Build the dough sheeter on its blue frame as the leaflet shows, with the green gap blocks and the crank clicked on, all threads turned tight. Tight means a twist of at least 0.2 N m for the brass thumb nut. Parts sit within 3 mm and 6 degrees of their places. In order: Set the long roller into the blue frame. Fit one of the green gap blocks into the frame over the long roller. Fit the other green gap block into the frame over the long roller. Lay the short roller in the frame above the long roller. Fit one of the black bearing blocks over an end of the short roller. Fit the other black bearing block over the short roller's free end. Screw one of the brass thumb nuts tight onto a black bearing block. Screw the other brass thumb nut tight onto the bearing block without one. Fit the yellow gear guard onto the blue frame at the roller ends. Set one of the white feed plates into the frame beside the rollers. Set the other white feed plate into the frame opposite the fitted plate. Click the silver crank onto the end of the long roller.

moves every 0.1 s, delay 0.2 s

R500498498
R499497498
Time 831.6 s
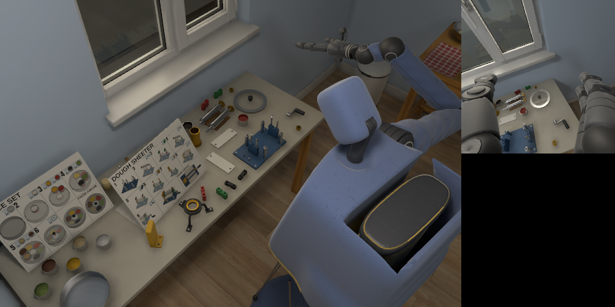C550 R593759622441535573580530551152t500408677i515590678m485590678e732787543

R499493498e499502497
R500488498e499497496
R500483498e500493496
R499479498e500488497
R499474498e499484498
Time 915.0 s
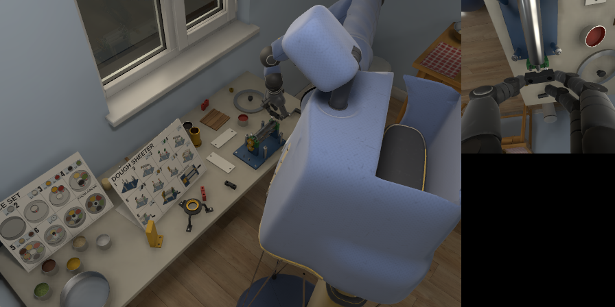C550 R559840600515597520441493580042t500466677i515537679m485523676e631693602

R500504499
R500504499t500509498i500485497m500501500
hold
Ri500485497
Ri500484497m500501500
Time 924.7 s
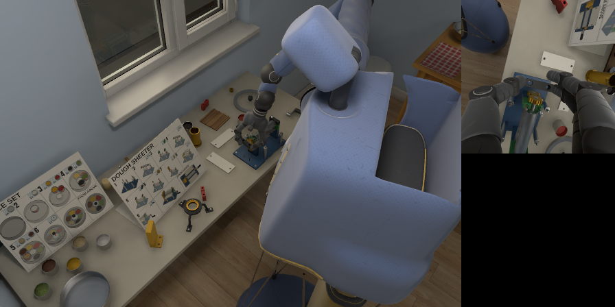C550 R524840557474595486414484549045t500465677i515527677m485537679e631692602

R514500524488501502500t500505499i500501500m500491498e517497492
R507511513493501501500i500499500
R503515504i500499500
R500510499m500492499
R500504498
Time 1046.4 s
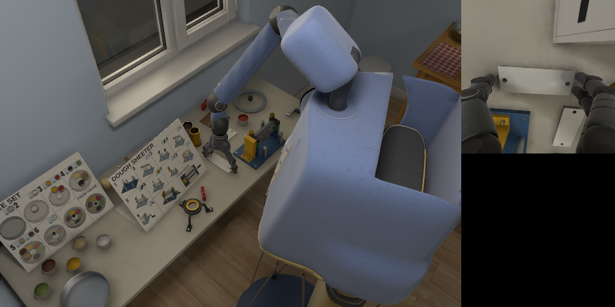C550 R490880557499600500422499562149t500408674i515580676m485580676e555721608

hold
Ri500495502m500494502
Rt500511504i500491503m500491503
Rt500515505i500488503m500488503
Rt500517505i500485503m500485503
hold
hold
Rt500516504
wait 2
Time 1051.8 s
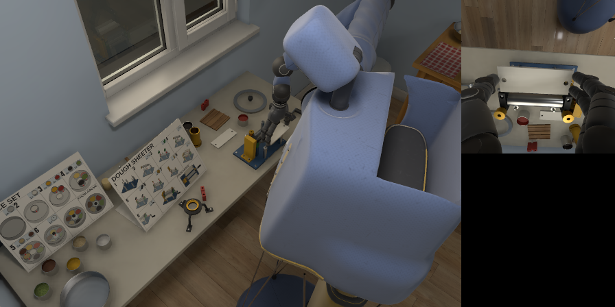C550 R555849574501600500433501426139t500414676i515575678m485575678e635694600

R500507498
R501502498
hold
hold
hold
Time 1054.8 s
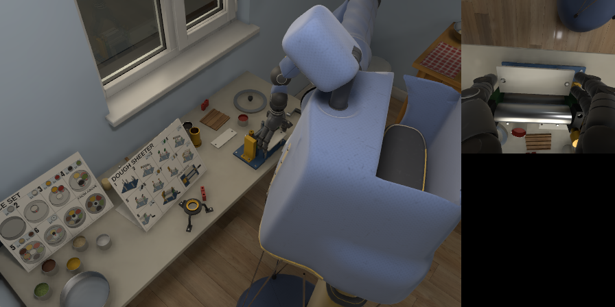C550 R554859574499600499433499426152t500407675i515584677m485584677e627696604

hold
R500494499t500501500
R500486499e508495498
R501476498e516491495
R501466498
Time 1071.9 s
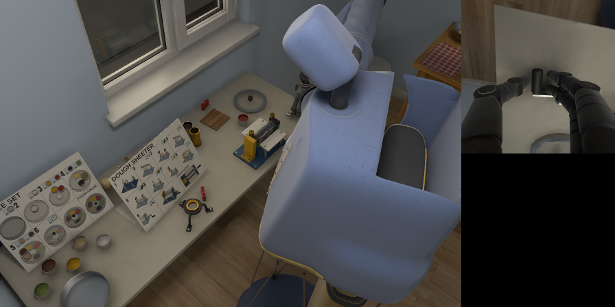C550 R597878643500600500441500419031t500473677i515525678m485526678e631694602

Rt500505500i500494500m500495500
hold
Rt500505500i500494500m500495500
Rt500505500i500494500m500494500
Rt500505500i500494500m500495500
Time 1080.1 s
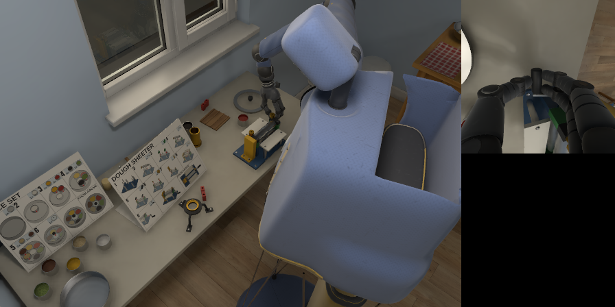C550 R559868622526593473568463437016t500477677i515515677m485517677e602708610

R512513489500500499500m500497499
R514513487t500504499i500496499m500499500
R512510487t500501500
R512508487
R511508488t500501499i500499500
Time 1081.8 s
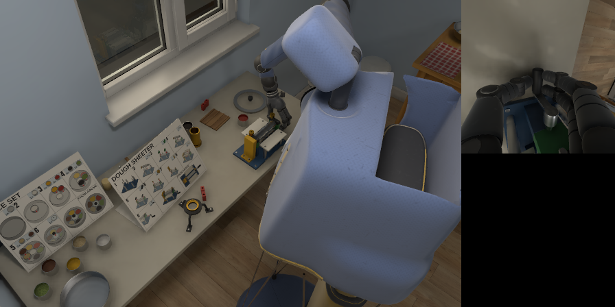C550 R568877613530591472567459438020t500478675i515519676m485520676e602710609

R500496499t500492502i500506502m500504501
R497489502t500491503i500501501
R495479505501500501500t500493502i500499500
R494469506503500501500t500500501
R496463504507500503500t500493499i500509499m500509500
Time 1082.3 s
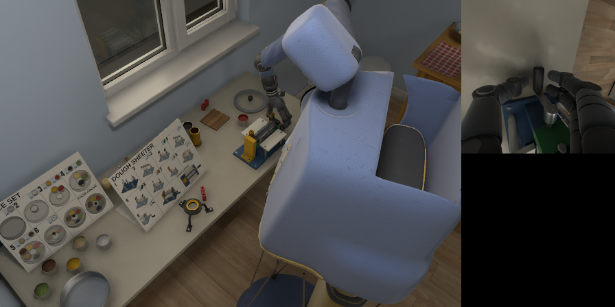C550 R567872615529592472568460438035t500469677i515527678m485526678e605708609

R500462500511499506500t500486499i500518500m500518500
R505464498514499507500t500485499i500518500m500518500
R506465497516499508500m500512500
R505466496516499508500
R505467497515499508500e542479483
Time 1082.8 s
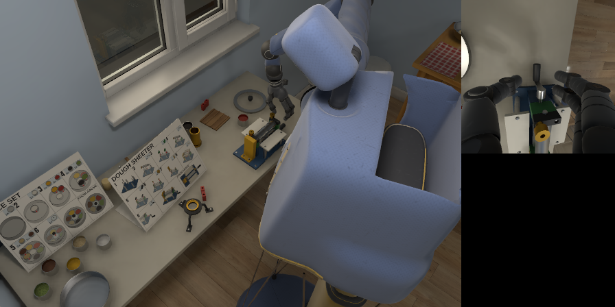C550 R566855616520597491571479433064t500456677i515542678m485542678e621696606

R505467497515499508500t500499500
R505467496516499508500
R506469496515499507500
R505472497513498507500
R504479498510499505500
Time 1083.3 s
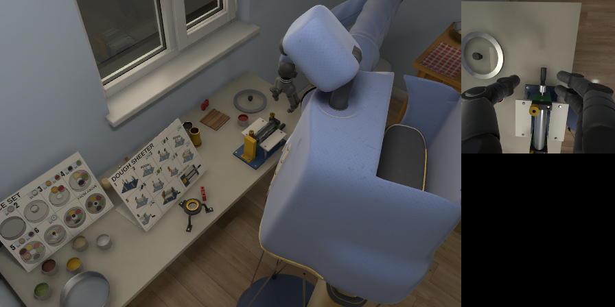C550 R569836616505597523574513434070t500453676i515545678m485545678e648680593

R503486498507500503500
R501492498504500502500
R501496499e506500496
hold
hold
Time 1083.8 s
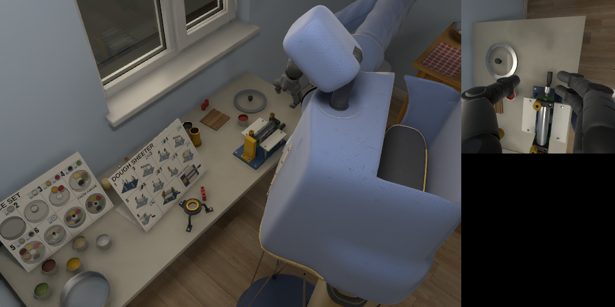C550 R570829615499594534573524436070t500453676i515545678m485545678e655676589

hold
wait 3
R499498498
hold
hold
R500499499
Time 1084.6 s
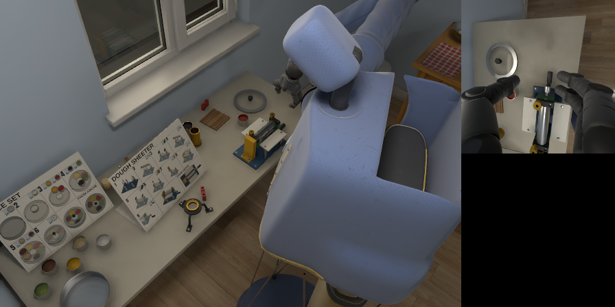C550 R570829615499594534573524436070t500453676i515545678m485545678e655676588

hold
hold
hold
hold
hold
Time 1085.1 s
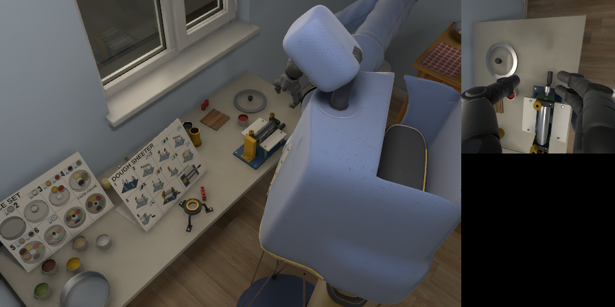C550 R570829615499594534573524436070t500453676i515545678m485545678e655676588

hold
hold
hold
hold
hold
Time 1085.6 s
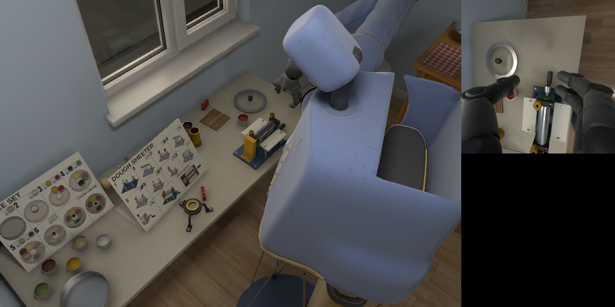C550 R570829615499594534573524436070t500453676i515545678m485545678e655676588

done
